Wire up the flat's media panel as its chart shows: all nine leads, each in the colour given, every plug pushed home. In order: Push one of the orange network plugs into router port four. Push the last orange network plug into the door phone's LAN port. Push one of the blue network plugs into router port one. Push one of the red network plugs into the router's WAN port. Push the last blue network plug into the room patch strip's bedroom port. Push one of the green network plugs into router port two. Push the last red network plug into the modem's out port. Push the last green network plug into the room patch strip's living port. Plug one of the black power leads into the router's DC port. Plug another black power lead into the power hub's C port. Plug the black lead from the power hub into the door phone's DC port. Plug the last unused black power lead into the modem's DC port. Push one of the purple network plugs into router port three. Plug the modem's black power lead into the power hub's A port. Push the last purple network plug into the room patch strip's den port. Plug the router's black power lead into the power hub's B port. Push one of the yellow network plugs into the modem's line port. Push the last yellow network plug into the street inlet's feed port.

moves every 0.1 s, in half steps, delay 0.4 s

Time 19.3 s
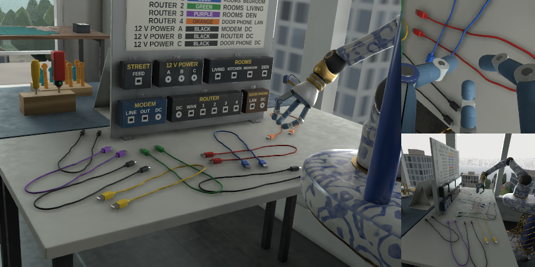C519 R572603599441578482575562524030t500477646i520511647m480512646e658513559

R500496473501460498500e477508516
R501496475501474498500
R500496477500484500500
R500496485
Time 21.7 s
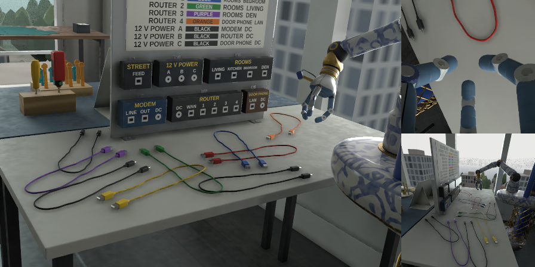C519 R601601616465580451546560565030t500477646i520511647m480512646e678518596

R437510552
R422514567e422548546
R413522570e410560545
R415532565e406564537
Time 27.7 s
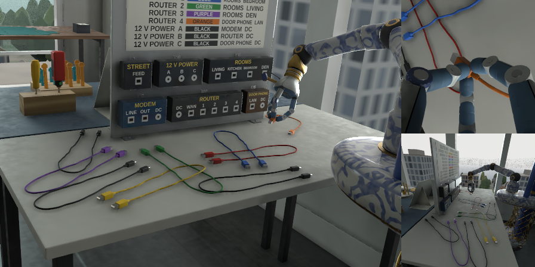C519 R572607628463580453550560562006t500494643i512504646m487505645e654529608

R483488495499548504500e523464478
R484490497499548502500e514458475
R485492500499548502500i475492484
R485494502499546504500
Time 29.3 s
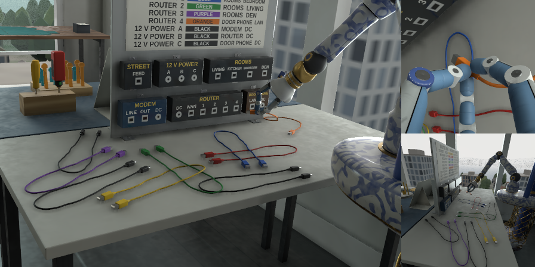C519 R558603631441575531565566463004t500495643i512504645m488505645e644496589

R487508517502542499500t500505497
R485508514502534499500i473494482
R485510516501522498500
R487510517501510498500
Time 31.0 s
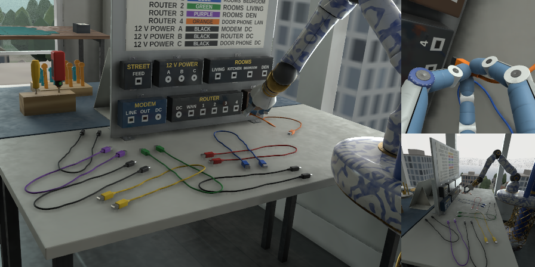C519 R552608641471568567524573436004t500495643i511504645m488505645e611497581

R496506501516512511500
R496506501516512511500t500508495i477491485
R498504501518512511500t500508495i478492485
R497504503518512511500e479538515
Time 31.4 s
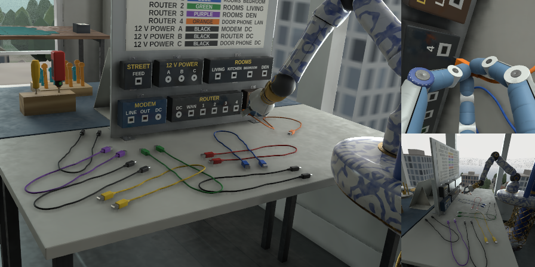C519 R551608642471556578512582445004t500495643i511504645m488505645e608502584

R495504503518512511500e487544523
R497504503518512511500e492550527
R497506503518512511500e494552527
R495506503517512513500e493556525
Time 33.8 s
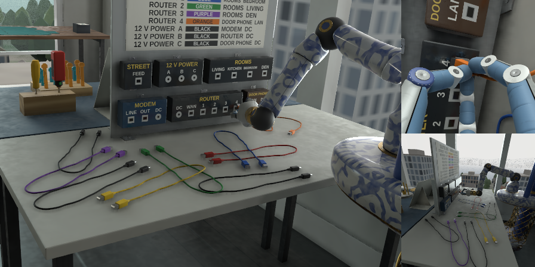C519 R546610648485519597478595478003t500497642i512502645m489505645e601532597

R499500504
R498500506
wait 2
Ri478491486m520490486
R499498502t500501499i485495491m514493491
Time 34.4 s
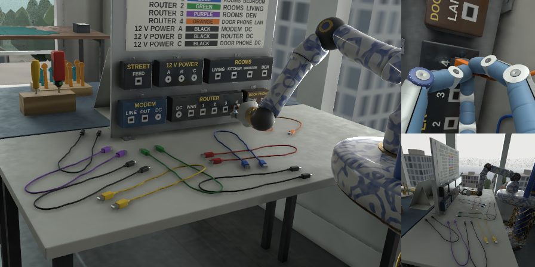C519 R546610649485519597478595478003t500497641i512502645m489505645e601532597

Rt500490503i497502498m502500498
Rt500482505i507508501m493506501
R500500500t500481505i509509502m491507502e505504504
Rt500489503i509509503m490507503e510506507
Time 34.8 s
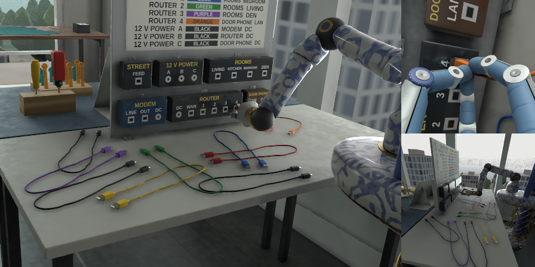C519 R546610649485519597478595478003t500497641i512502645m489505645e601532597

R503498497496498499500i504504501m495503501e519502512
R505496497493494496500e526490512
R507494498492488493500
R505492497490484493500
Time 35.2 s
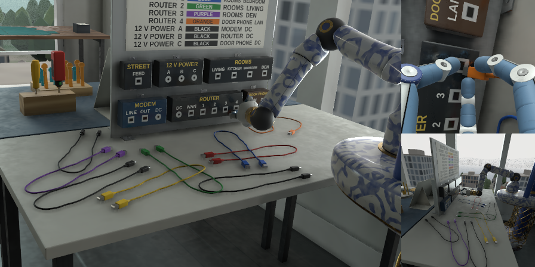C519 R545610649485519597479595478025t500479646i518509646m483510646e601532597

R505492497488484490500
R506494500486484490500
R504496499486482490500
R504494499487482488500
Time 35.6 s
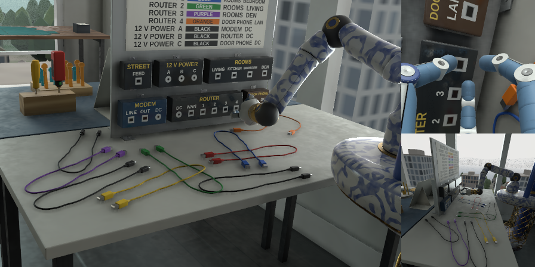C519 R546610648479525595484595472031t500477647i520512647m480512646e606530599

R504494499487484488500
R504496499489484488500
R504494499489484488500
R504494499489484488500
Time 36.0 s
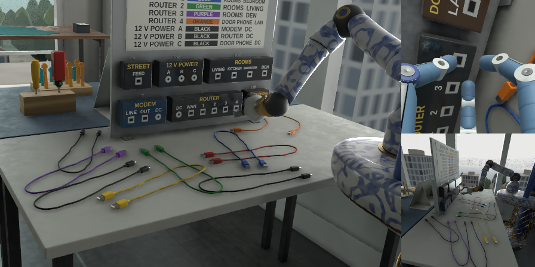C519 R547609648470536589496592461031t500477647i520512647m480512646e613522599

R502496499489484488500
R502496499489484488500
R504494499489484486500
R504494499489484486500
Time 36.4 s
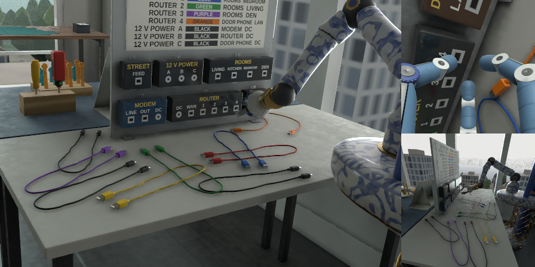C519 R548608647464546581509588454031t500477647i520512647m480512646e619515598

R504496499491486489500
R505496497493488490500
R503496497494490492500
R501496498497494495500
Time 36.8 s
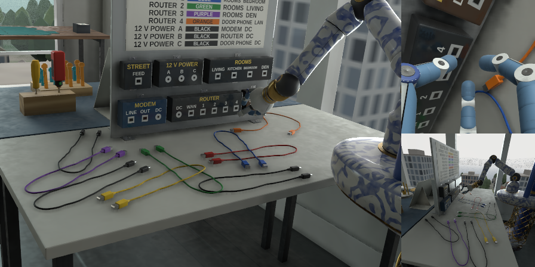C519 R549607646459556572524583449031t500477647i520512647m480512646e623509595

R500498500499498498500
hold
hold
hold
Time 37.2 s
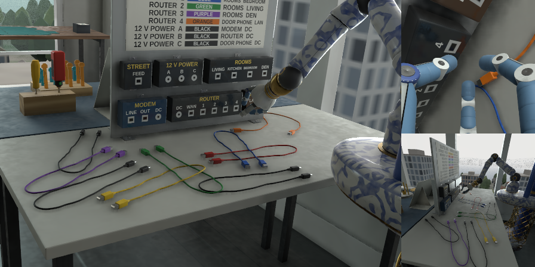C519 R549607646458562566534578448031t500477647i520512647m480512646e625504593

R501506504498488499500
R502512509496474499500
R505514512496460499500
R503512511495450496500
R505512512495444494500
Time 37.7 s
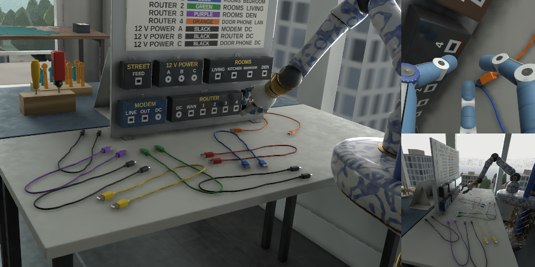C519 R549607646458563565534578447031t500477647i520512647m480512646e625504592

R502512513497444495500
R504510514497450497500
R503510511497458497500
R504510509499468498500
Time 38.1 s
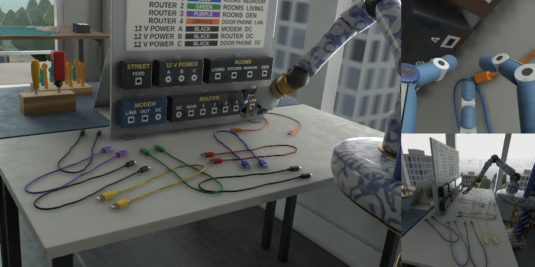C519 R549610647444566549550575457031t500477647i520512647m480512646e635508597

R502508507499480498500
R501504504498490499500
hold
R502500501
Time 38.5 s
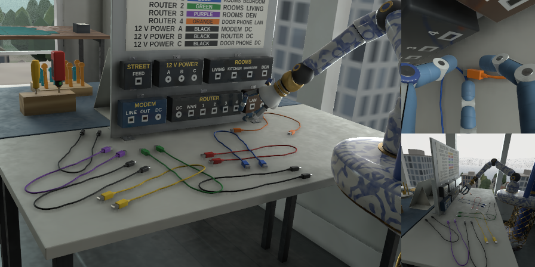C519 R550613649433570524566571477031t500477647i520512647m480512646e647518604

hold
hold
hold
R493506494
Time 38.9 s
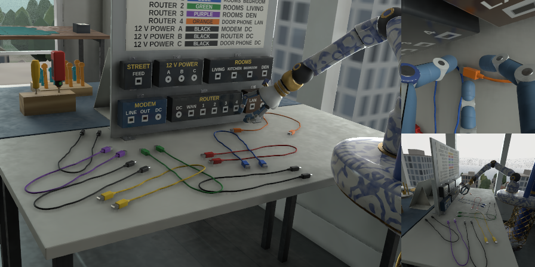C519 R550614649431571517569571483031t500477647i520512647m480512646e649522605

R487512488
R480520482
R477526479502500501500
R480528482
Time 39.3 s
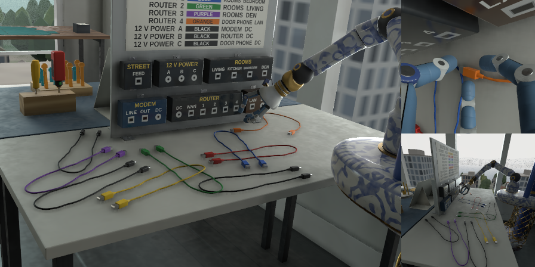C519 R550615649431571517569571483031t500477647i520512647m480512646e650522605

R487526488
R493520494
R499516498
R500512500
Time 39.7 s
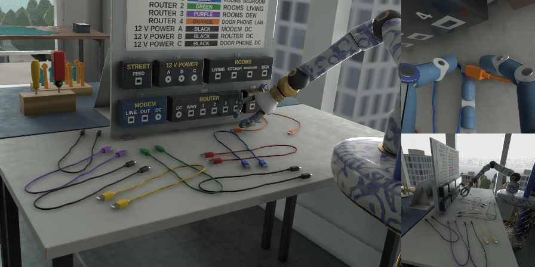C519 R545620645431571517568571483031t500477647i520512647m480512646e646524606

R500508500
Rm501500500
Rm501501501
hold
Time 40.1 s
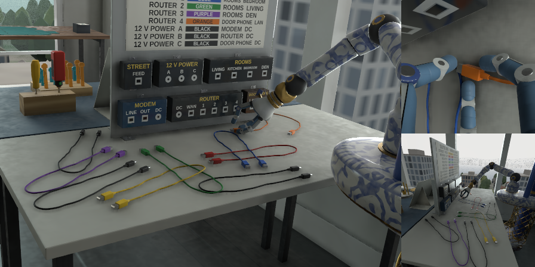C519 R544624644431570517568571483031t500477647i520512647m480512646e644527608

R500502500
Rt500504500i498500501m502500501
R500504500t500506499i496499500m505499500
R500506500t500506499i496499500m505499500
R498506499t500505500i495499500m505499500
Rt500504500i500502500m500502500
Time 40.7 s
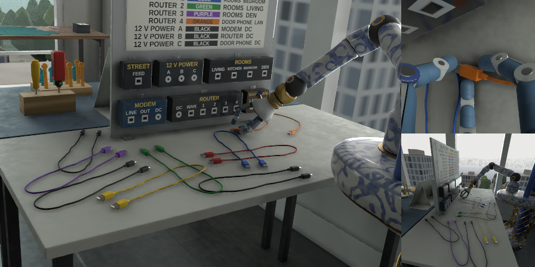C519 R544625644431570517568571483029t500477647i520510646m481510646e644528608

R498504499t500504500m500502500
Rt500505500
R500504500t500504500
Rt500504500
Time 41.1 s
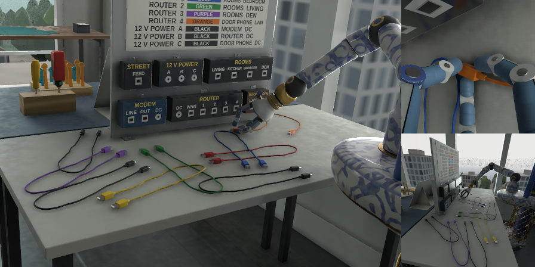C519 R544625644431570517568571483018t500484646i516507646m485507646e644528608

Rt500505500i501503501
R501502498
R505494489t500502498i497500499m504500499
R515484477t500504496i493498497m507498497
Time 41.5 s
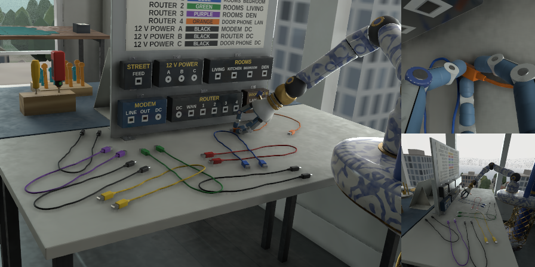C519 R544625644431570517568571484014t500489646i517507645m485506646e644528608

R526478460i492496497m507496497
R536480442t500504498i492497497m508496496
R542486435t500504499i492497497m509497496
R542488433t500505498i491496496m510497495
R542488433t500505498i490496496m511496495
